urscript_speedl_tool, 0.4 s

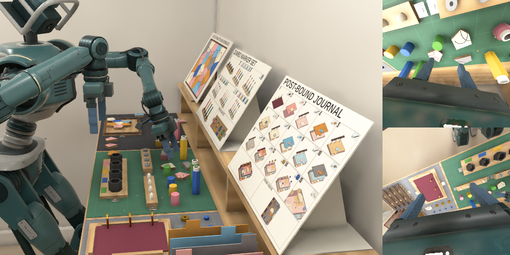R -254 362 1122, 1 100 0, -1 0 100, 110. L -55 569 1427, 36 93 -9, 28 -2 96, 58. Base. Camera 652, 1 31 95, 100 -2 0

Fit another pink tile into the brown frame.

speedl(in_tool([0.000, 0.000, 0.000, 0.00, 0.00, 0.00]), a=5) # right
rq_move(0) # right
speedl(in_tool([-0.044, -0.078, 0.110, 0.14, -0.08, 0.33]), a=5) # left
rq_move(121) # left
set_base([0.000, 0.000, 0.000])
